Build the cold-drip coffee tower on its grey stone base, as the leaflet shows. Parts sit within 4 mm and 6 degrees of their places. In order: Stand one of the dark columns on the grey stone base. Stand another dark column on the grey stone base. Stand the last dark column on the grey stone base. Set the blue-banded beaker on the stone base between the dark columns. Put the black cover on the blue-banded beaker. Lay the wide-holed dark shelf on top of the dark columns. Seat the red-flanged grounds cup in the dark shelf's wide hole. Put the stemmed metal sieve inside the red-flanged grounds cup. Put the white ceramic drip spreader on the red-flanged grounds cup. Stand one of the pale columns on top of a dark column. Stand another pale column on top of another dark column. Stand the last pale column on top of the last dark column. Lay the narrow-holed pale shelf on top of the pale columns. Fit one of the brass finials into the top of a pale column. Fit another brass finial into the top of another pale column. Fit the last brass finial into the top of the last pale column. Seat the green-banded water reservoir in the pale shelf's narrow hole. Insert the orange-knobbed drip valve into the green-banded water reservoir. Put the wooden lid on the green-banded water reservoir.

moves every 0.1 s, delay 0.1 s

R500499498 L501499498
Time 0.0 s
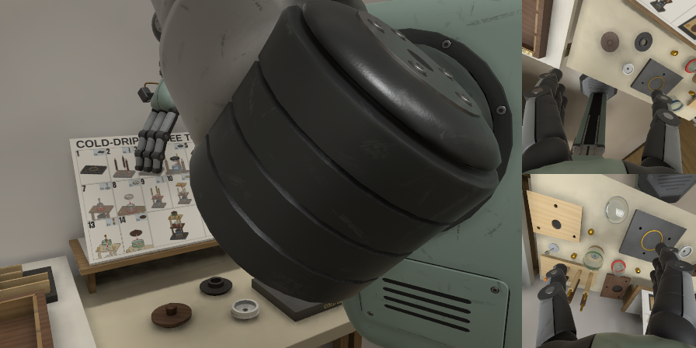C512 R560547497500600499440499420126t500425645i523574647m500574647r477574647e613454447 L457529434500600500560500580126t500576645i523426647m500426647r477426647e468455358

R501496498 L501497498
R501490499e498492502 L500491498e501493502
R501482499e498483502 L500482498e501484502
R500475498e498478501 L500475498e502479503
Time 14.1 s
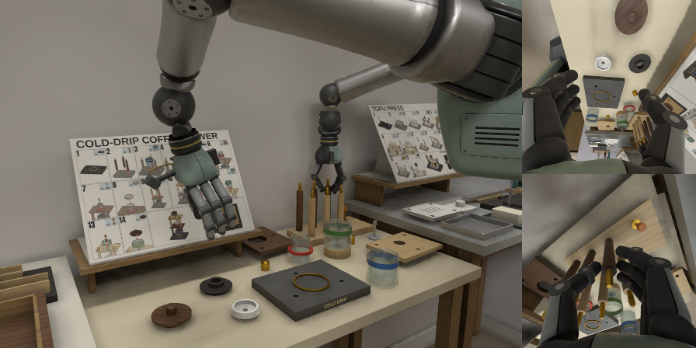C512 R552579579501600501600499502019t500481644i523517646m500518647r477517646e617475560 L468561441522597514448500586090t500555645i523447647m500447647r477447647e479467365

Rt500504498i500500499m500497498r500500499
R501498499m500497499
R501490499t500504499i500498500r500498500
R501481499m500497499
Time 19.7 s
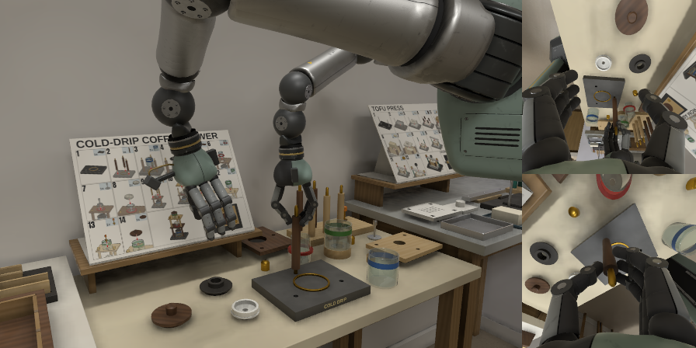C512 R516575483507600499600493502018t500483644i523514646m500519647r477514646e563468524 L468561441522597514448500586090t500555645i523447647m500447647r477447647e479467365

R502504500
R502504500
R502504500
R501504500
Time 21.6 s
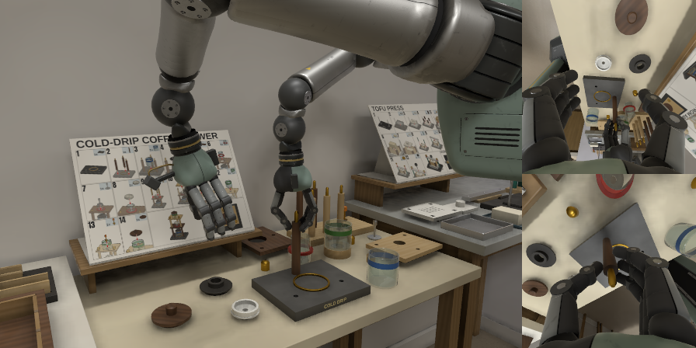C512 R515579483507600499600493502021t500482644i523515646m500520647r477515646e562470524 L468561441522597514448500586090t500555645i523447647m500447647r477447647e479467365

R501481500t500494500i500507500r500507500
R502476500i500506501m500503499r500506501
R503474501t500498500i500503501m500499499r500503501
R502471503t500496501i500504501m500502500r500504501
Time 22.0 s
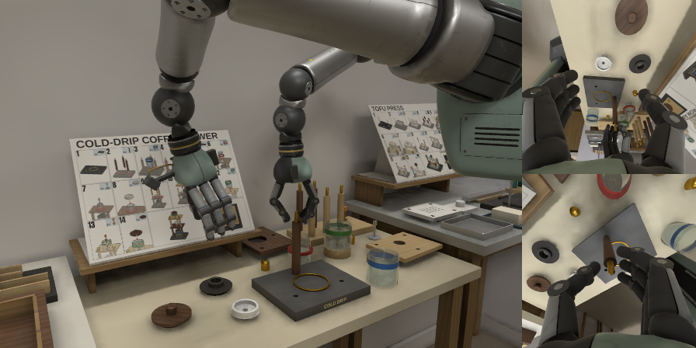C512 R515572483507600499600493502029t500477644i523521646m500524647r477521646e564466524 L468561441522597514448500586090t500555645i523447647m500447647r477447647e479467365

R503470507t500496500i500504500m500502500r500504500
R507479524
R511490541500500501500t500498500
R514496551
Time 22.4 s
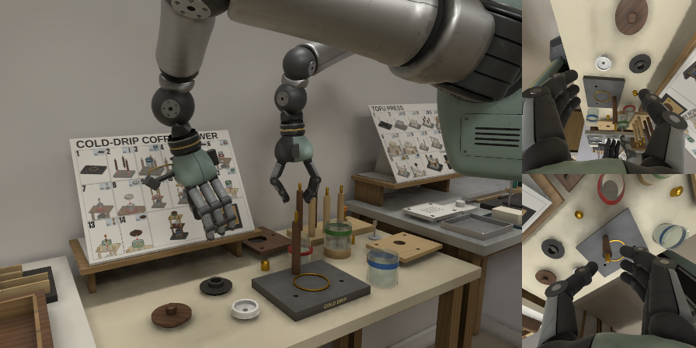C512 R517561487507600500600493502034t500474645i523525646m500525647r477525646e568459527 L468561441522597514448499586090t500555645i523447647m500447647r477447647e479467365

R514498552500500501500e527495526
R513498551500500501500e526495522
R513498550500500501500
R513498549501500501500
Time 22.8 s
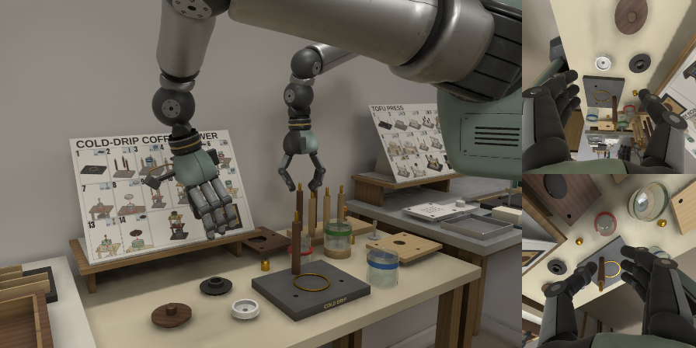C512 R523560510506600499600494502035t500473645i523525646m500525647r477525646e581457539 L468561441522597514448500586090t500555645i523447647m500447647r477447647e479467365

R513498551501500502500
R513498551
R514498552
R513498550500500501500
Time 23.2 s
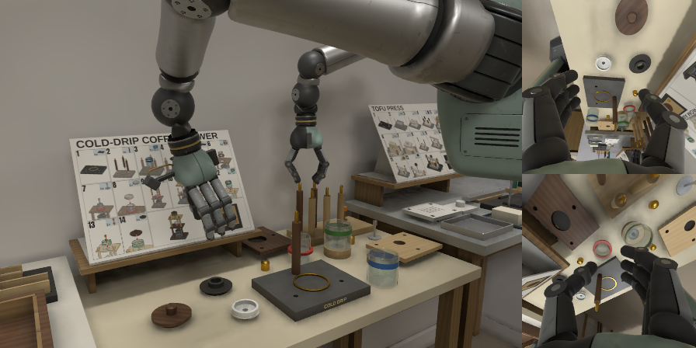C512 R528559531504600500600496502035t500473645i523525646m500525647r477525646e593457547 L468561441522597514448500586090t500555645i523447647m500447647r477447647e479467364

R512498549e518500509
R513498551501500501500e515499507
R512498549501500502500e513503507
R512500548e512512509
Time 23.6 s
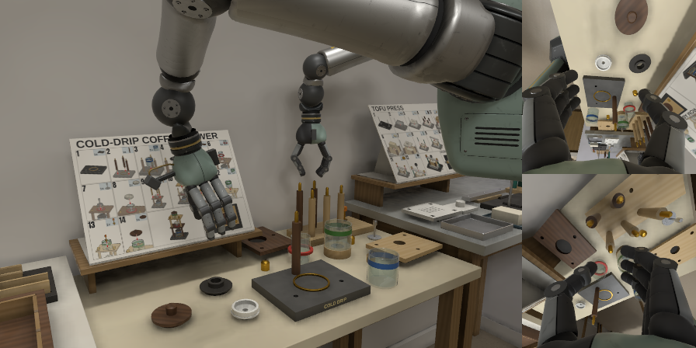C512 R534558553503600500600497502035t500473645i523525646m500525647r477525646e603457551 L468561441522597514448500586090t500555645i523447647m500447647r477447647e479467364

R512504545501500501500e508515508
R508512529
R504517514
R501511503
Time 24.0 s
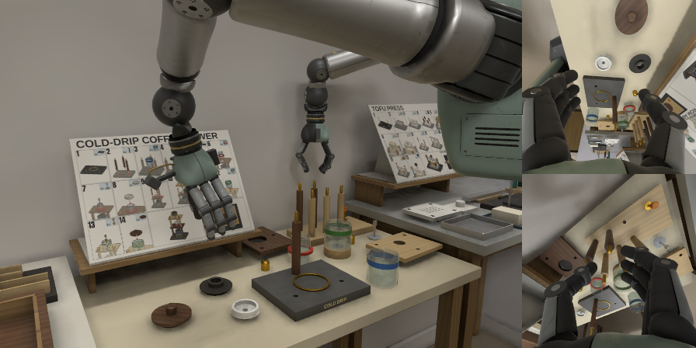C512 R539561571501600500600499502035t500473645i523525646m500525647r477525646e607462554 L468561441522597514448500586090t500555645i523447647m500447647r477447647e479467364

hold
R501499498
hold
hold
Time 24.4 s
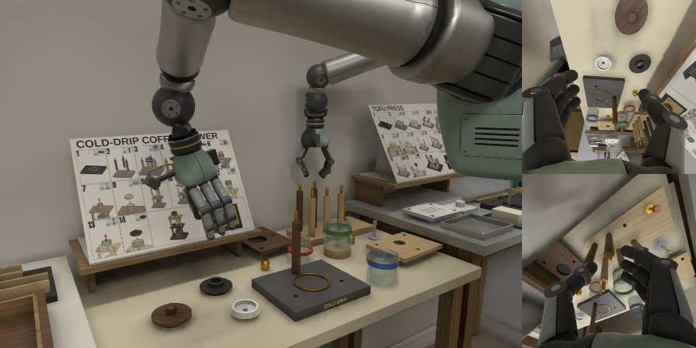C512 R539564572501600500600499502035t500473645i523525646m500525647r477525646e607464555 L468561441522597514448500586090t500555645i523447647m500447647r477447647e479467364

hold
hold
R501499498
hold
hold
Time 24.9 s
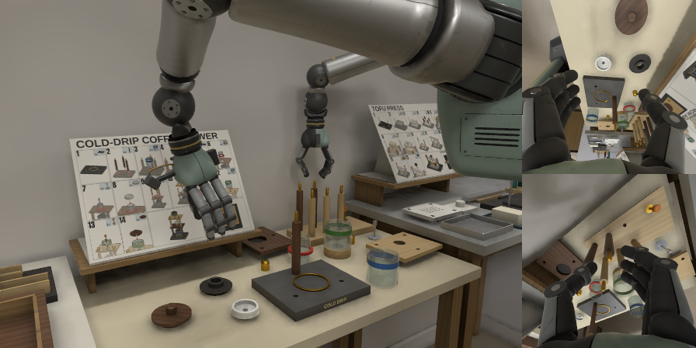C512 R539564572501600500600499502035t500473645i523525646m500525647r477525646e607464555 L468561441522597514448500586090t500555645i523447647m500447647r477447647e479467364

hold
R501509500
R500519500t500501500i500499500m500498500r500499500e497520504
R500526500500500501500m500499500e495523504
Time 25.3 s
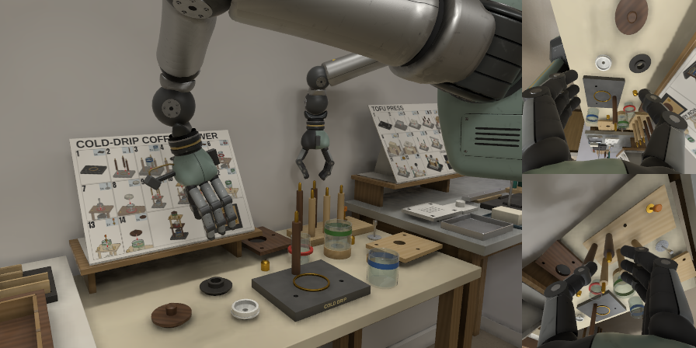C512 R539567572501600501600499502035t500473645i523525646m500525647r477525646e606464555 L468561441522597514448500586090t500555645i523447647m500447647r477447647e479467364

R501528500t500505499i500498500m500497499r500498500
R501523499t500503500i500498500m500497500r500498500
R501515499t500505500i500495500m500494500r500495500
R501508499t500507500i500492500m500492500r500492500e496509500
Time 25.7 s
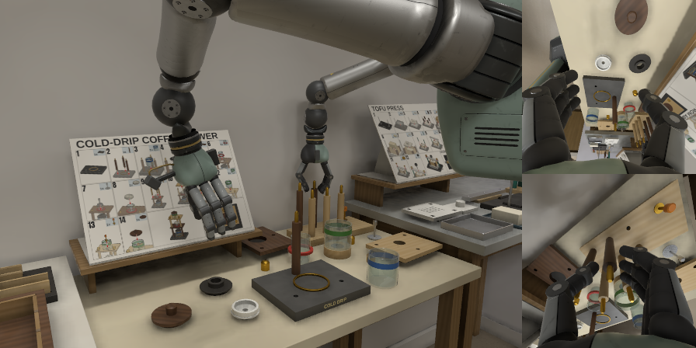C512 R539578572500600500600500502028t500476644i523523646m500522646r477523646e605472556 L468561441522597514448500586090t500555645i523447647m500447647r477447647e479467364

Rt500510500i500490500m500490500r500490500e497507500
Rt500509500i500490500m500495500r500490500
Rt500498500i500495500m500501500r500495500
R501499499t500501499i500501500m500496499r500501500
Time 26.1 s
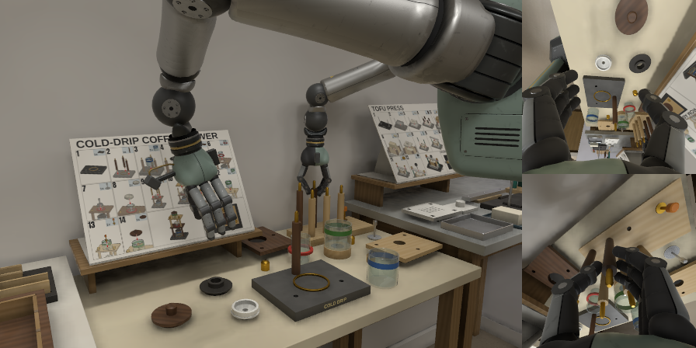C512 R539579572500600500600500502018t500482645i523513646m500518648r477513646e605474557 L468561441522597514448500586090t500555645i523447647m500447647r477447647e479467364

R501498499t500504498i500501499m500494498r500501499
R501490499t500508497i500499499m500493498r500499499
R501482499
R501477499t500507498
R501475499
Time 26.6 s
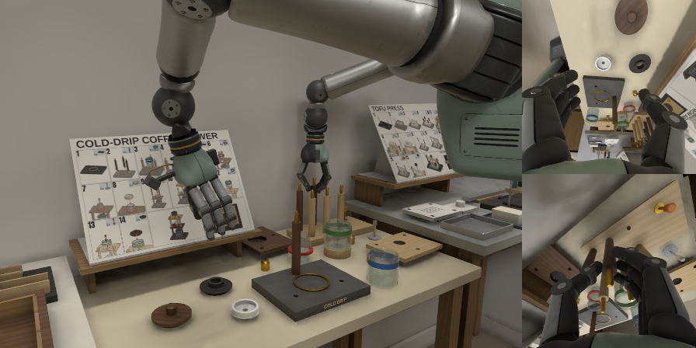C512 R539575572500600500600500502018t500483644i523512646m500518647r477512646e606473557 L468561441522597514448500586090t500555645i523447647m500447647r477447647e479467364

R502467499m500492498
R502459500
R501452500
R501447498
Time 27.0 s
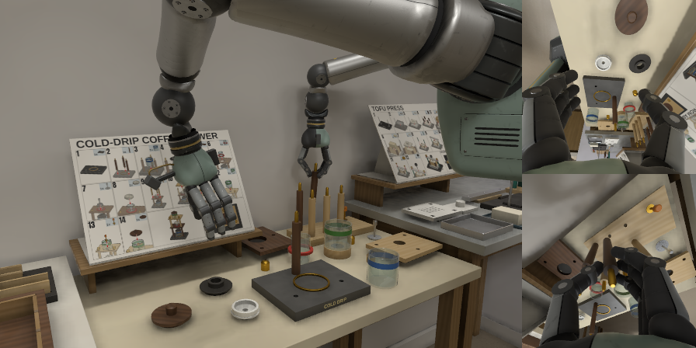C512 R539562572500600501600500502017t500484644i523512646m500519648r477512646e609466556 L468561441522597514448500586090t500555645i523447647m500447647r477447647e479467364

R501446496e497465487
R502447493e498461484
R502451483e499464483
R503460471e502470485
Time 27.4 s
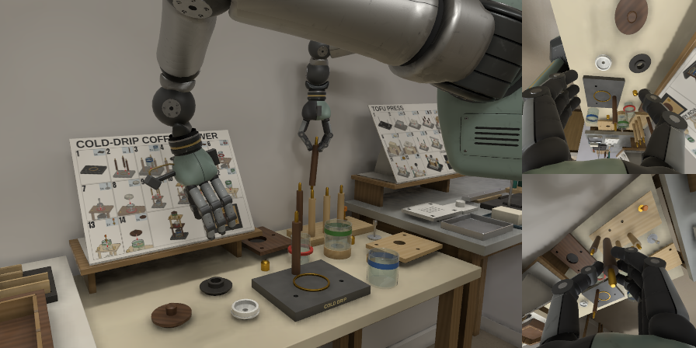C512 R539537570500600501600500502017t500484644i523512646m500519648r477512646e611448550 L468561441522597514448500586090t500555645i523447647m500447647r477447647e479467365

R504479459500500499500e503483491
R505497452e502495498
R505511450e499502501
R504518451
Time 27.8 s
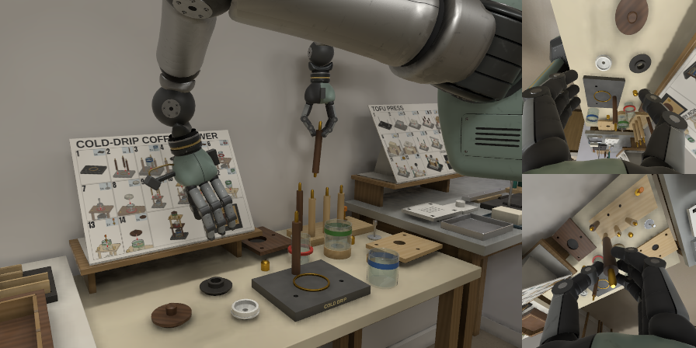C512 R540529554501600501600499502017t500484644i523512646m500519648r477512646e613444548 L468561441522597514448500586090t500555645i523447647m500447647r477447647e479467365

R504521451
R504521450
R504520451t500504499m500491497
R504520451
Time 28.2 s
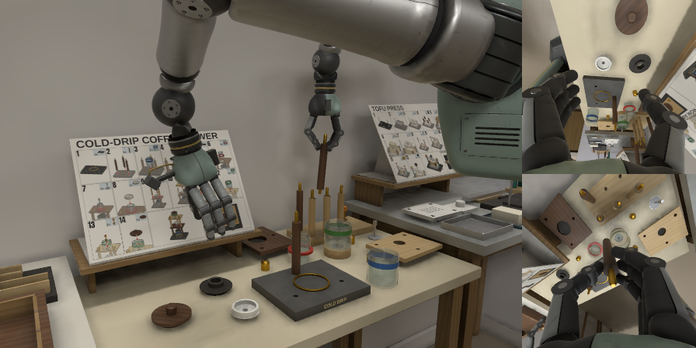C512 R540539531501600501600499502017t500484644i523512646m500519648r477512646e609447549 L468561441522597514448500586090t500555645i523447647m500447647r477447647e479467365

R505520451e477505493
R504520451e474505491
R504521451e471507490
R504521451e468509487
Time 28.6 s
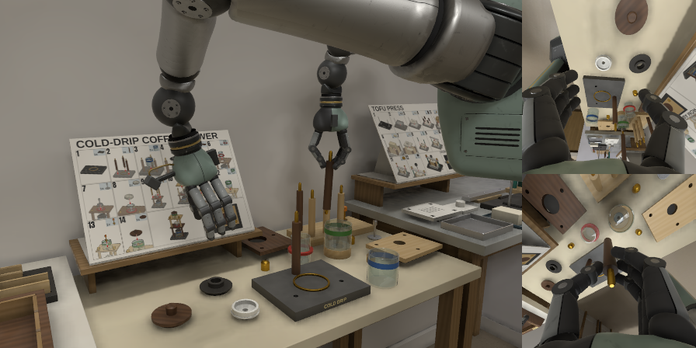C512 R541548509501600501600499502017t500483645i523512646m500518648r477512646e598449545 L468561441522597514448500586090t500555645i523447647m500447647r477447647e479467365

R504520451
R504520452
R504520452
R505521453
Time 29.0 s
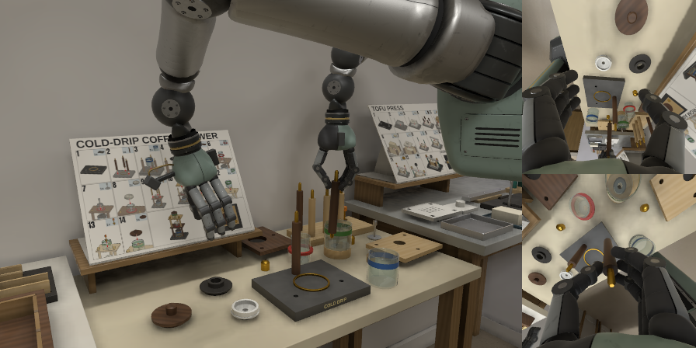C512 R541557491501600501600499502017t500483645i523512646m500518648r477512646e586452540 L468561441522597514448500586090t500555645i523447647m500447647r477447647e479467365

R504524460
R503526469
R503525483e481517486
R502520495
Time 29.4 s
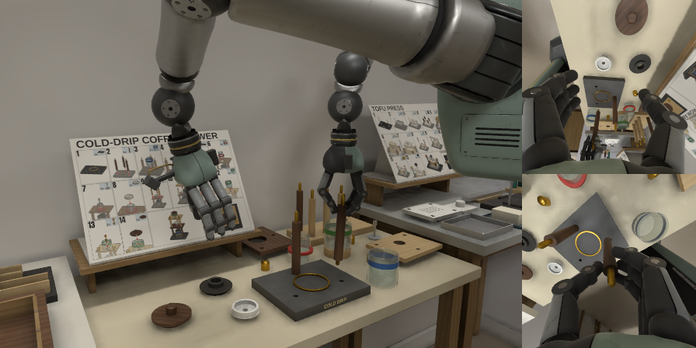C512 R542567473501600501600499502017t500483645i523512646m500518648r477512646e571460531 L468561441522597514448500586090t500555645i523447647m500447647r477447647e479467365

R502511500
R502503501
hold
hold
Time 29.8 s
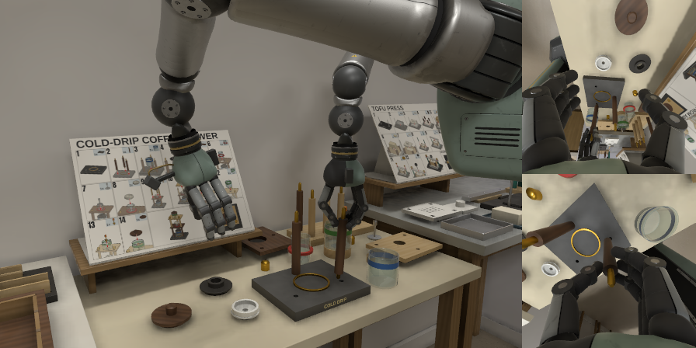C512 R542573472500600501600500502017t500483645i523512646m500518648r477512646e569463529 L468561441522597514448500586090t500555645i523447647m500447647r477447647e479467365

hold
R501500500501500498500
R502502501501500496500
R502502501501500497500
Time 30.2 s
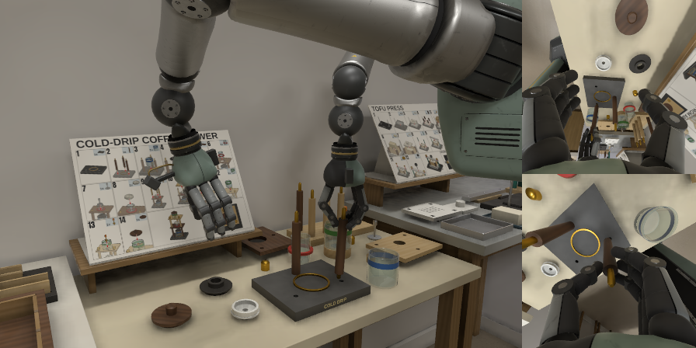C512 R542573472501600501600498502017t500483645i523512646m500518648r477512646e568463529 L468561441522597514448500586090t500555645i523447647m500447647r477447647e479467365

R502502501
R501503501
R501504500
R501504500
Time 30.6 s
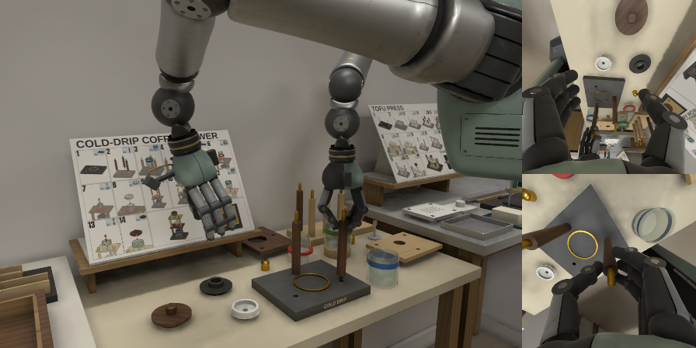C512 R542575472504600502600496502017t500483645i523512646m500518648r477512646e567464528 L468561441522597514448500586090t500555645i523447647m500447647r477447647e479467365

R501504500
R502505500
R502505500
R502504500
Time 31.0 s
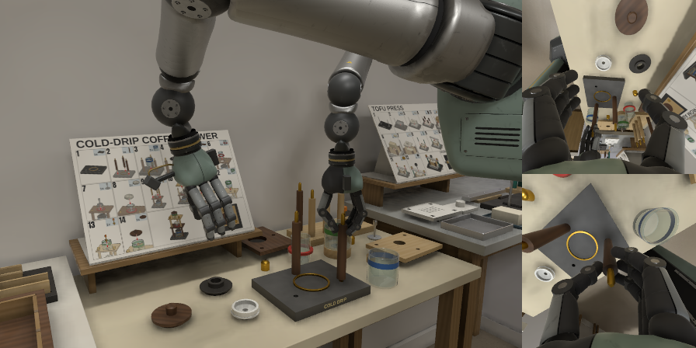C512 R542577472504600502600496502017t500483645i523512646m500518648r477512646e566466528 L468561441522597514448500586090t500555645i523447647m500447647r477447647e479467365

R501503500m500490497
R501502500
hold
R502499500
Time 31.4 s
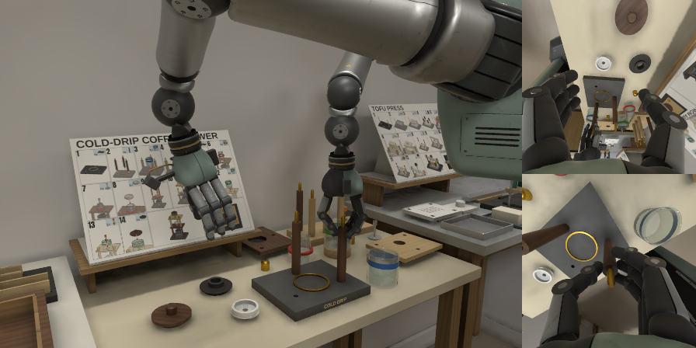C512 R542579472504600502600496502017t500483645i523512646m500518648r477512646e566467527 L468561441522597514448500586090t500555645i523447647m500447647r477447647e479467365

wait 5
Rt500503499m500494498
R501499501t500501500m500499500
Rt500499500i500501500m500501500r500501500
hold
R502499500t500499500i500502500m500501500r500502500
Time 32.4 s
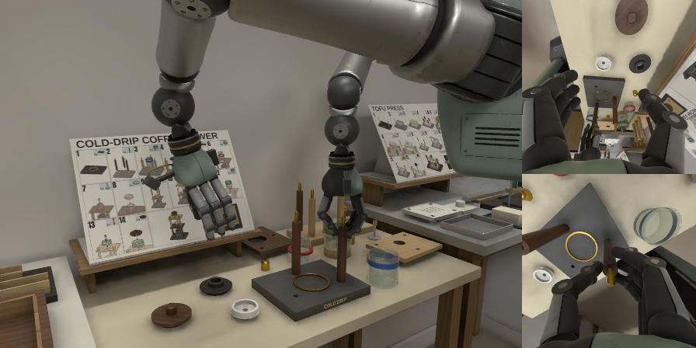C512 R542578472504600502600496502020t500482645i523512646m500520648r477512646e566467528 L468561441522597514448500586090t500555645i523447647m500447647r477447647e479467365

R502497500t500498500i500502500r500502500
R502489500t500495499i500505500m500504499r500505500
R501480500t500493500i500509501m500505499r500509501
R501474500t500495500m500504499
R501472501t500499501i500503501m500499500r500503501
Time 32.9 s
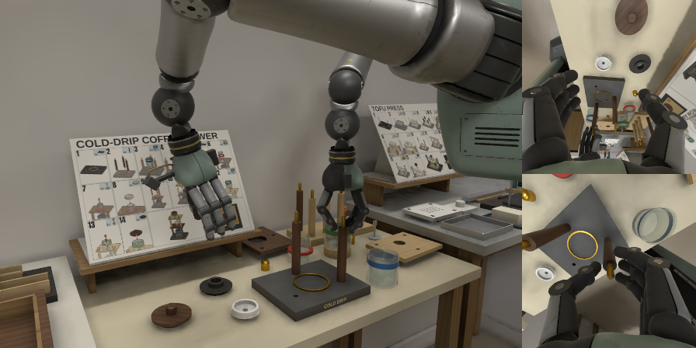C512 R542574472504600502600496502027t500478645i523517646m500523647r477517646e567464528 L468561441522597514448500586090t500555645i523447647m500447647r477447647e479467365

R501471506t500497500i500504500m500501499r500504500
R499473515t500497500i500504500m500502500r500504500
R495483532
R492495547m500501500
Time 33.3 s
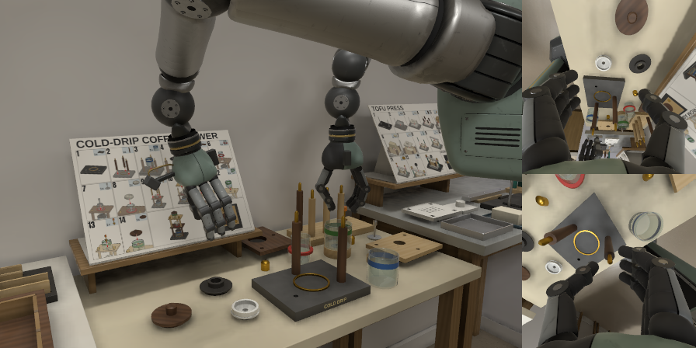C512 R541561476504600502600496502033t500474645i523524646m500525647r477524646e576456533 L468561441522597514448500586090t500555645i523447647m500447647r477447647e479467365

R490501555499500501500i500501500r500501500e527500525
R490502557
R491502554
R491502553
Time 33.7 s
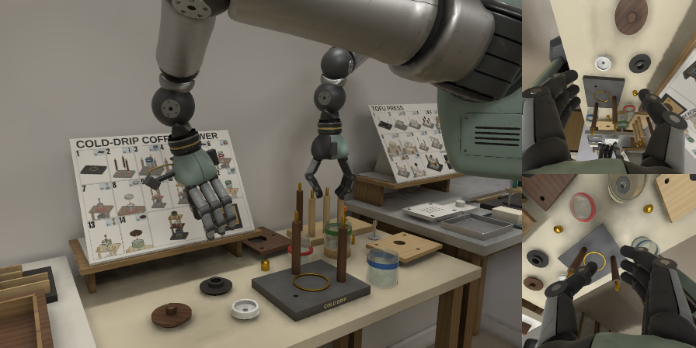C512 R538561497504600501600496502034t500473645i523525647m500525647r477525647e585456541 L468561441522597514448500586090t500555645i523447647m500447647r477447647e479467365

R490501554501500501500
R490501554
R490501555500500501500
R490502555e509503506
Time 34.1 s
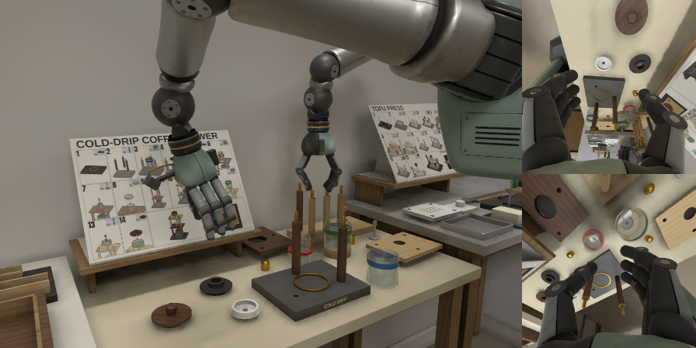C512 R533562524503600501600497502034t500473645i523525647m500525647r477525647e595458548 L468561441522597514448500586090t500555645i523447647m500447647r477447647e479467365

R490502555500500502500e505502503
R490501554e502508504
R490501553e498516505
R491501550
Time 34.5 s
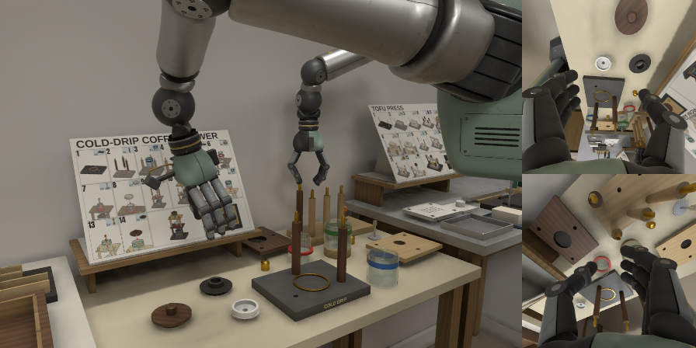C512 R530563545502600500600498502034t500473645i523525647m500525647r477525647e597459550 L468561441522597514448500586090t500555645i523447647m500447647r477447647e479467364

R493501541
R495500530501500501500
R498500514
R500499503
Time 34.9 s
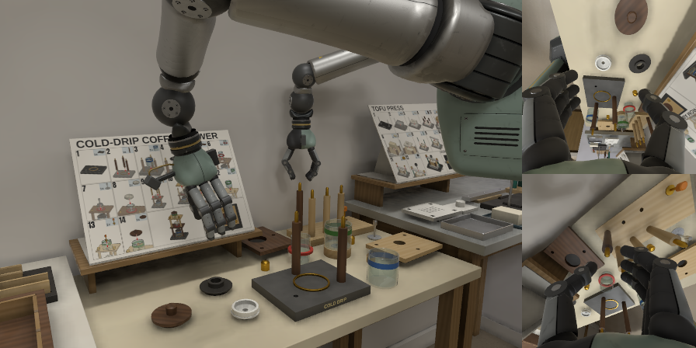C512 R527564563501600500600499502034t500473645i523525647m500525647r477525647e595463550 L468561441522597514448500586090t500555645i523447647m500447647r477447647e479467364

hold
hold
R500509499500501501500
R500519498t500502500i500498500m500498500r500498500
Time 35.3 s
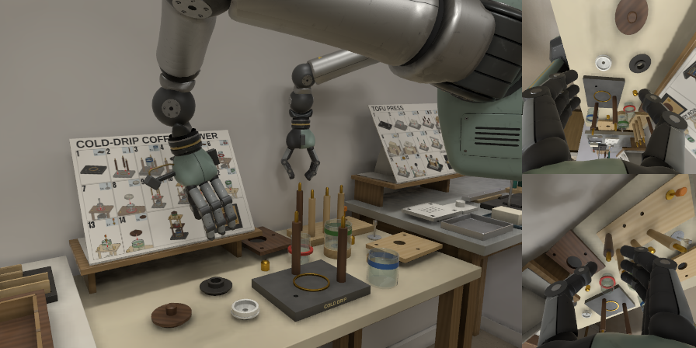C512 R526564564501600501600499502034t500473645i523525647m500525647r477525647e595464550 L468561441522597514448500586090t500555645i523447647m500447647r477447647e479467364

R501526499i500499500r500499500
R500527499t500506498i500498499m500497499r500498499e493524502
R501524499t500503500i500498500m500497500r500498500
R502517499t500505500i500494500m500495500r500494500
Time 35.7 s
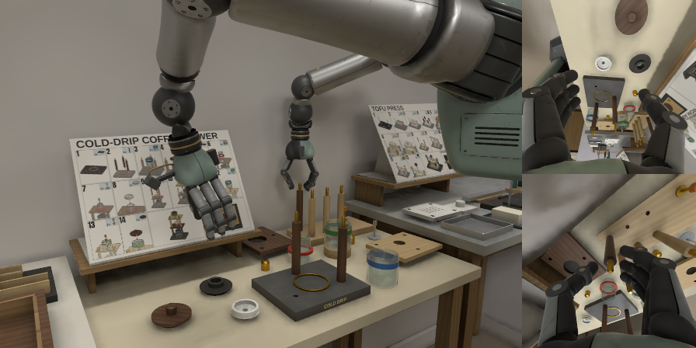C512 R526574564500600501600500502030t500475645i523524646m500523646r477524646e594471551 L468561441522597514448500586090t500555645i523447647m500447647r477447647e479467364

R502508499t500507501i500492501m500492501r500492501
R502502499t500510500i500489500m500490500r500489500
Rt500502500i500499500m500498500r500499500
Rt500504498i500500499m500497498r500500499
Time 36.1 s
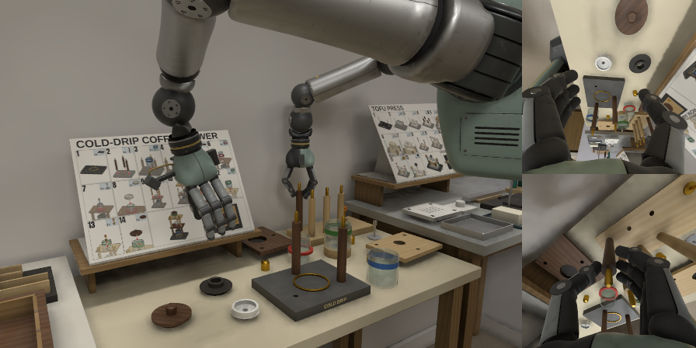C512 R526579564500600501600500502018t500481645i523516647m500518648r477516647e593474552 L468561441522597514448500586090t500555645i523447647m500447647r477447647e479467364

Rt500505497i500501499r500501499
R501498500t500507498i500497499m500493498r500497499
R501490500
R501481499
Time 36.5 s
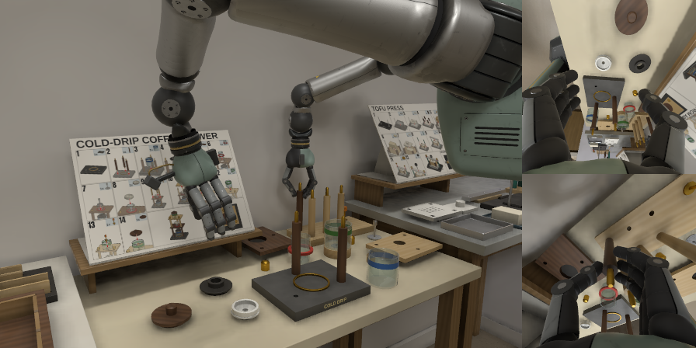C512 R526579564500600501600500502018t500483644i523515646m500519647r477515646e593474552 L468561441522597514448500586090t500555645i523447647m500447647r477447647e479467364

R501476499
R500475498m500491497
R497473490
R491474479
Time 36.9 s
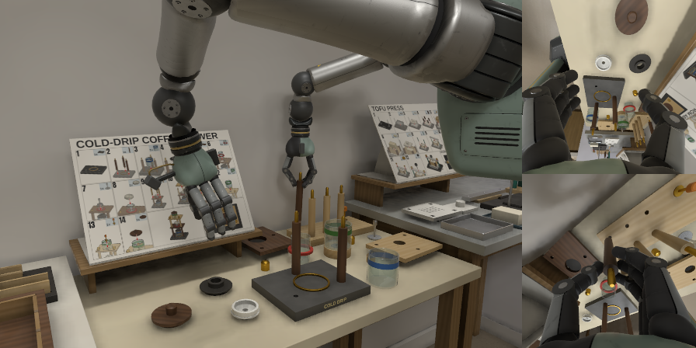C512 R525569563500600501600500502017t500484645i523513645m500519647r477513645e595469551 L468561441522597514448500586090t500555645i523447647m500447647r477447647e479467364

R484481466
R479487455
R478491452
R478491451
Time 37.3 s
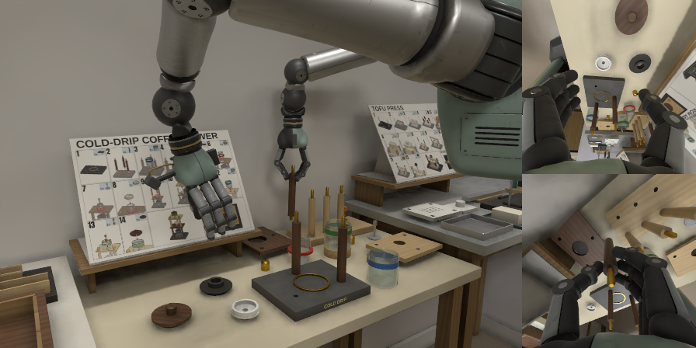C512 R516561546500600501600500502017t500484645i523513645m500519647r477513645e587465546 L468561441522597514448500586090t500555645i523447647m500447647r477447647e479467365

R479491450
R481491451
R485491450e475491474
R488491449e478486472
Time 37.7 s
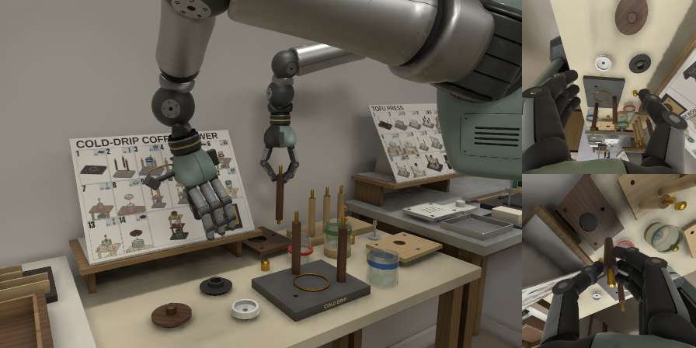C512 R506558524500600501600500502017t500484645i523513645m500519647r477513645e576462537 L468561441522597514448500586090t500555645i523447647m500447647r477447647e479467364

R492490449e481490475
R497490448e483494478
R501490447e485494479
R505491447e487488476
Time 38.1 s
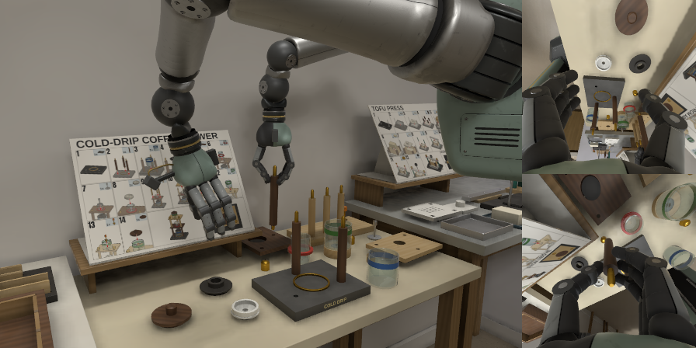C512 R503554504500600501600500502017t500484645i523513645m500519647r477513645e571459530 L468561441522597514448500586090t500555645i523447647m500447647r477447647e479467364

R509491448e489489477
R513491448e490493480
R515491449
R516491450
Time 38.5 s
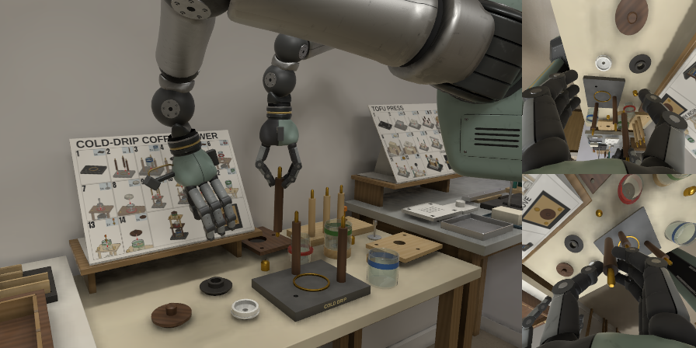C512 R506551481500600501600500502017t500484645i523513645m500519647r477513645e566454521 L468561441522597514448500586090t500555645i523447647m500447647r477447647e479467365

R516494450
R515499450e488497473
R513516460e486506476
R510533472e484519483
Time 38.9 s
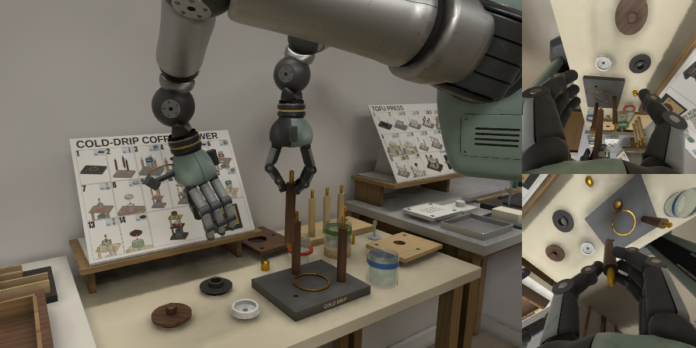C512 R511550460500600501600500502017t500484645i523513645m500519647r477513645e561453511 L468561441522597514448500586090t500555645i523447647m500447647r477447647e479467365

R506544486
R502544497499500500500
R502536501
R502523501
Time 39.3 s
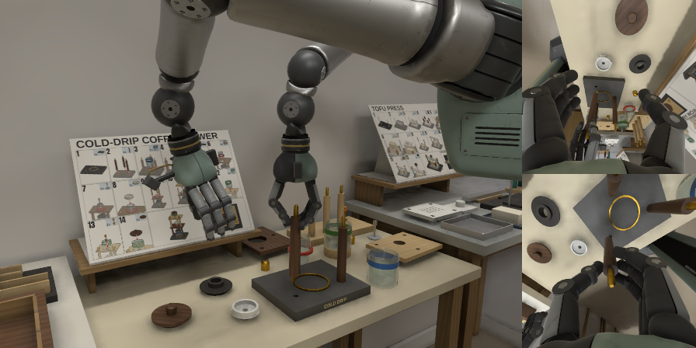C512 R512569454500600501600500502017t500484645i523513645m500519647r477513645e555462507 L467561441522597514448500585090t500555645i523447647m500447647r477447647e479467365

R502511500
hold
hold
hold
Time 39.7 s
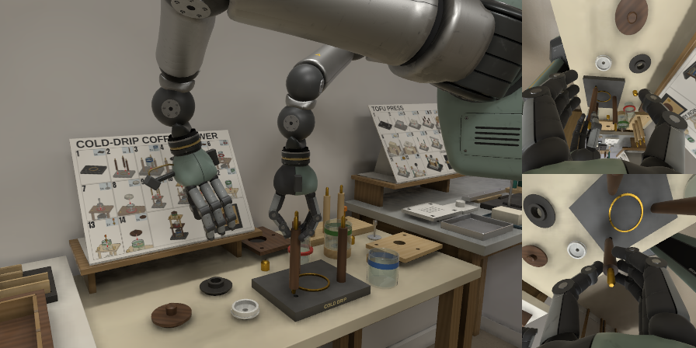C512 R512573454500600501600500502017t500484645i523513645m500519647r477513645e554467506 L468561441522597514448499586090t500555645i523447647m500447647r477447647e479467365

hold
hold
hold
R502499501
